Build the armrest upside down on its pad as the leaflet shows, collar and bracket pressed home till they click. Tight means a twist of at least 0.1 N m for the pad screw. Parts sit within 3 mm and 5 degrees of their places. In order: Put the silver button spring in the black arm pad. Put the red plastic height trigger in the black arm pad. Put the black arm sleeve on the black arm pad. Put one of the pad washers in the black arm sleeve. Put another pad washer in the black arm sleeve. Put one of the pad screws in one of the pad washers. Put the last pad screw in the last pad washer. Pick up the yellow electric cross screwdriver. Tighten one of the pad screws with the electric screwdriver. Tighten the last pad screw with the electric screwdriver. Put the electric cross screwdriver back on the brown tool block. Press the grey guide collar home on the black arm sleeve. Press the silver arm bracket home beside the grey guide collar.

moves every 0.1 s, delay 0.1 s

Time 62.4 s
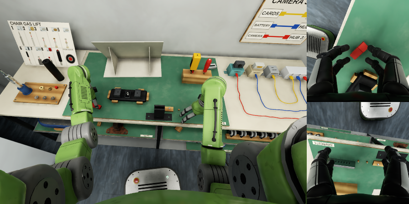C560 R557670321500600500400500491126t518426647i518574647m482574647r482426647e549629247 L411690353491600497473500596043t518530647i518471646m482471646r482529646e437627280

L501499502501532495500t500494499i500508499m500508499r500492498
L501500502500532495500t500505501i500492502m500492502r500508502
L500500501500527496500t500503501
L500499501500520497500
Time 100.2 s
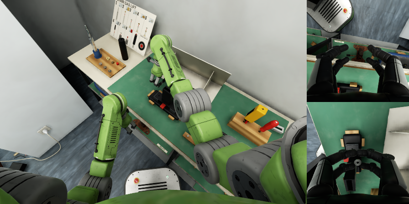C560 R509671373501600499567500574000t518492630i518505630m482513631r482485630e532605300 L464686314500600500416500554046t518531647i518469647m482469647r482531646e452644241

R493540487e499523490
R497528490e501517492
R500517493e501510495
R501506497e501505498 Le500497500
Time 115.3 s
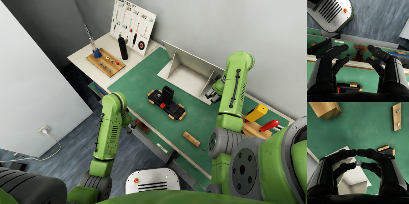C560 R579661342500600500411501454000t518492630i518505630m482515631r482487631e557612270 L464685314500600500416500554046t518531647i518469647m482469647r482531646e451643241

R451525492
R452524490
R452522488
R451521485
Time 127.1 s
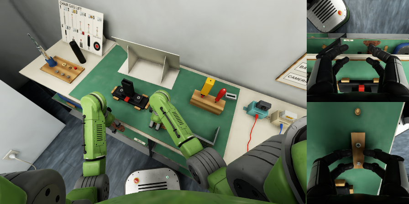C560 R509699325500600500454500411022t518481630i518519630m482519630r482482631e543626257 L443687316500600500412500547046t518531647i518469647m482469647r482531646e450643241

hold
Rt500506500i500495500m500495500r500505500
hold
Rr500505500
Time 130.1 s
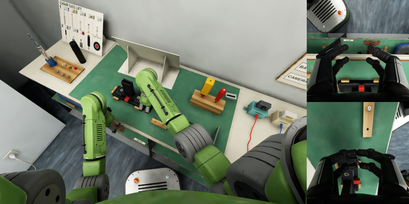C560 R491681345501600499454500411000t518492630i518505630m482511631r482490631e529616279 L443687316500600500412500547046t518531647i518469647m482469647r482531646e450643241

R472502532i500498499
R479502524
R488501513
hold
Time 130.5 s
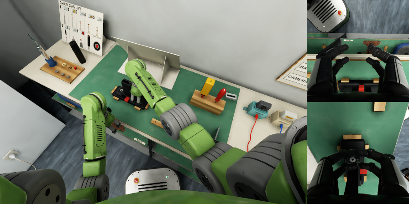C560 R482682357501600499454500411000t518492630i518505630m482511631r482490631e521611291 L443687315500600500412500547046t518531647i518469647m482469647r482531646e450643240

hold
hold
hold
hold
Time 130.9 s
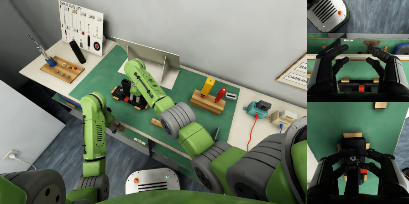C560 R482682357500600500454500411000t518492630i518505630m482511631r482490631e521611291 L443687316500600500412500547046t518531647i518469647m482469647r482531646e450643241

hold
hold
hold
hold
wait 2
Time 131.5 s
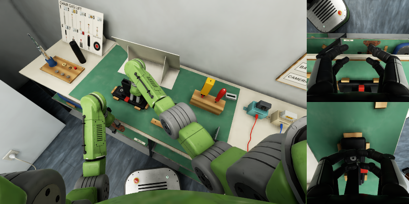C560 R482682357500600500454500411000t518492630i518505630m482511631r482490631e521611291 L443687316500600500412500547046t518531647i518469647m482469647r482531646e450643241

hold
R503501506
R504502512
R503503509
R502504503
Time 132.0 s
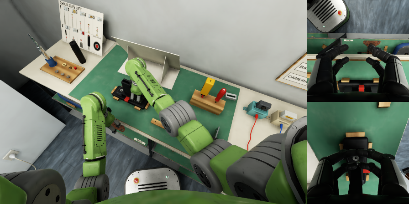C560 R483683360500600500454500411000t518492630i518505630m482511631r482490631e521610294 L443687316500600500412500547046t518531647i518469647m482469647r482531646e450643241

R502504500
R501504499
R501505499
R501505499
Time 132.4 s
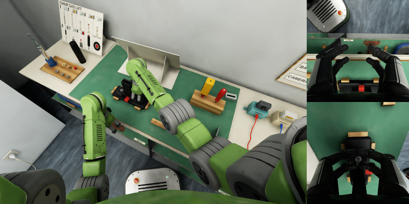C560 R483685361500600500454500411000t518492630i518505630m482511631r482490631e521611294 L443687315500600500412500547046t518531647i518469647m482469647r482531646e450643241

R501503499
R501503499
R501504499
hold
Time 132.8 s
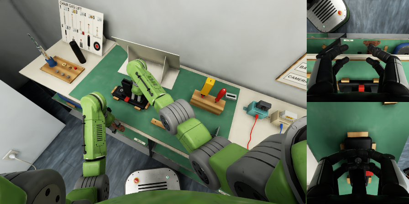C560 R483687361500600500454500411000t518492630i518505630m482511631r482490631e521611294 L443687316500600500412500547046t518531647i518469647m482469647r482531646e450643241

R502504498t500501499
hold
Rr500505499
hold
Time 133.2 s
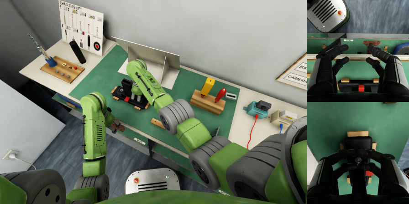C560 R483687361500600501454500411000t518492630i518505630m482511630r482490630e521611294 L443687316500600500412500547046t518531647i518469647m482469647r482531646e450643241

hold
hold
R502502498
hold
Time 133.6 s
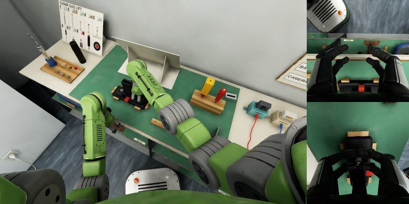C560 R483687361500600501454501411000t518492630i518505630m482511630r482490630e521611294 L443687316500600500412500547046t518531647i518469647m482469647r482531646e450643241

hold
R501502498
R501502497
hold
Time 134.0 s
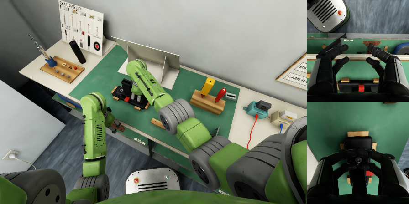C560 R483687361500600501454500411000t518492630i518505630m482511630r482490631e521611294 L443687316500600500412500547046t518531647i518469647m482469647r482531646e450643241

R502502496
R503502497
R503502498
R503502499
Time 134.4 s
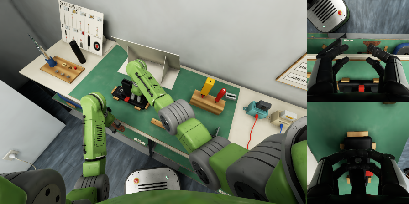C560 R483687361500600501454500411000t518492630i518505630m482511631r482490631e521611294 L443687316500600500412500547046t518531647i518469647m482469647r482531646e450643241

hold
R502502499
R501503499
R501504498
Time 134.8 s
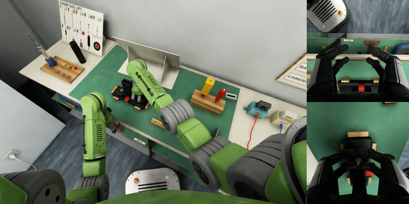C560 R483687361500600501454500411000t518492630i518505630m482511630r482490631e521611294 L443687316500600500412500547046t518531647i518469647m482469647r482531646e450643241

hold
hold
R503503497t500502499
hold
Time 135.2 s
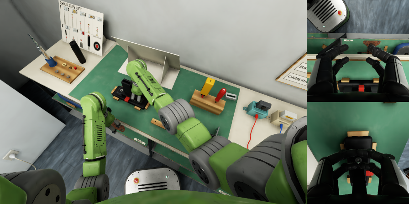C560 R483687361500600501454501411000t518492630i518505630m482511630r482490631e521611294 L443687316500600500412500547046t518531647i518469647m482469647r482531646e450643241

hold
hold
R502502499
hold
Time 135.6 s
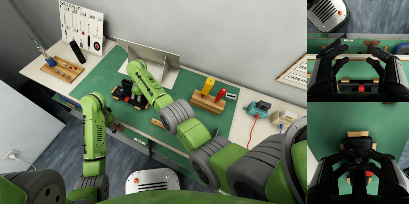C560 R483687361500600501454500411000t518492630i518505630m482511630r482490631e521611294 L443687316500600500412500547046t518531647i518469647m482469647r482531646e450643241

R502501499
R501501499
R500502498
R500502497
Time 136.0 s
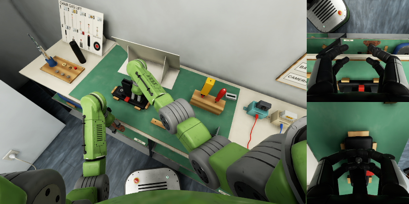C560 R483687361500600500454500411000t518492630i518505630m482511631r482490631e521611295 L443687316500600500412500547046t518531647i518469647m482469647r482531646e450643241

R500499497
R501499497
R501499497
R502499497t500501499m500496498
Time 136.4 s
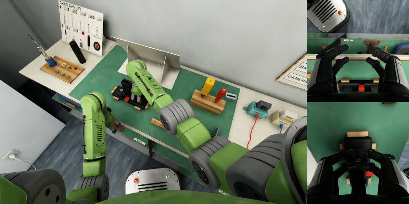C560 R483687360500600500454500411000t518492630i518505630m482511631r482490632e521611294 L443687315500600500412500547046t518531647i518469647m482469647r482531646e450643241

R503500497r500505497
R504500498
hold
R503500500
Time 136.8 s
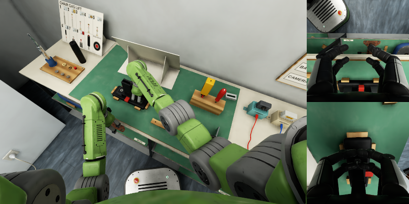C560 R483687360500600500454500411000t518492630i518505630m482510631r482490632e521612293 L443687315500600500412500547046t518531647i518469647m482469647r482531646e450643241

hold
R502499501
R501499501
hold
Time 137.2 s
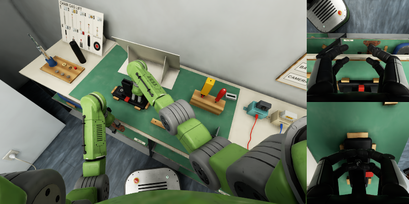C560 R484687361500600500454500411000t518492630i518505630m482511631r482490631e521612294 L443687316500600500412500547046t518531647i518469647m482469647r482531646e450643241

R500500500
R500501500
R500501499
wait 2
Rt500501500i500499499m500496498r500503498
Rt500496500i500505500m500500499r500498499
R501500500t500491501i500512501m500505500r500493500
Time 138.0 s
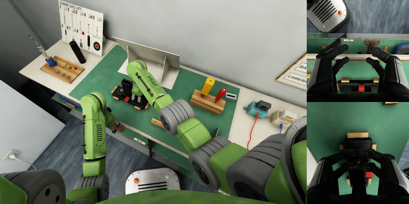C560 R483687361500600500454500411000t518492630i518505630m482511631r482490631e521612294 L443687316500600500412500547046t518531647i518469647m482469647r482531646e450643241

Rt500490501i500513501m500507500r500491500
Rt500493500m500508500
Rt500497500i500505500m500504500
hold
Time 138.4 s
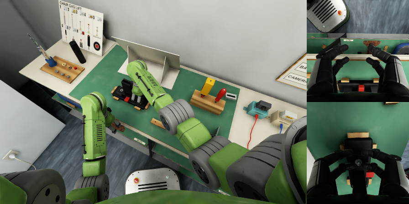C560 R483688361500600500454500411018t518482631i518517631m482517631r482483631e521611294 L443687315500600500412500547046t518531647i518469647m482469647r482531646e450643241

hold
hold
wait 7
R501499498
hold
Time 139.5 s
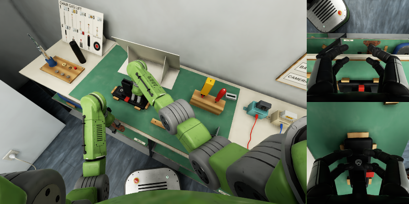C560 R483688360500600500454500411021t518481631i518519631m482519631r482481631e521612294 L443687315500600500412500547046t518531647i518469647m482469647r482531646e450643241

hold
hold
R502487498500503500500
R504478495500508500500
R512482484500518500500
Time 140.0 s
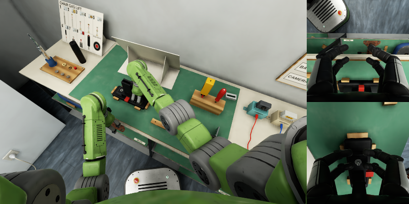C560 R484686360500600500452500412021t518481631i518519631m482519631r482481631e521611293 L443687315500600500412500547046t518531647i518469647m482469647r482531646e450643241

R520492472500527500500e518511473
R525500465500533500500
R526505463499535500500
R527508463499536500500
